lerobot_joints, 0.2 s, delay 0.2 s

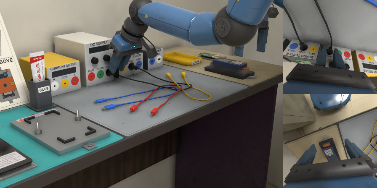R joints -19 9 106 0 -115 19, 453 -86 101, 0 0 -100, 0 100 0, 94. L joints 7 19 78 -2 -65 3, 665 290 56, 52 9 -85, -17 99 0, 24. Torso joints 792. Base. Camera -398 921 400, 78 -53 -33, -56 -83 0
{"right_j1.pos": -19.2, "right_j2.pos": 8.7, "right_j3.pos": 106.4, "right_j4.pos": 0.0, "right_j5.pos": -115.2, "right_j6.pos": 19.2, "right_grip.pos": 100, "left_j1.pos": 6.7, "left_j2.pos": 18.9, "left_j3.pos": 78.1, "left_j4.pos": -1.6, "left_j5.pos": -65.1, "left_j6.pos": 3.2, "left_grip.pos": 25, "t1.pos": 792.3, "forward.pos": 0.0, "left.pos": 0.0, "turn_left.pos": 0.0}

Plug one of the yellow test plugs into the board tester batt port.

{"right_j1.pos": -19.1, "right_j2.pos": 8.8, "right_j3.pos": 106.3, "right_j4.pos": 0.0, "right_j5.pos": -115.1, "right_j6.pos": 19.2, "right_grip.pos": 100, "left_j1.pos": 2.1, "left_j2.pos": 16.7, "left_j3.pos": 84.9, "left_j4.pos": 1.2, "left_j5.pos": -73.0, "left_j6.pos": -2.8, "left_grip.pos": 33, "t1.pos": 792.3, "forward.pos": 0.0, "left.pos": 0.0, "turn_left.pos": 0.0}
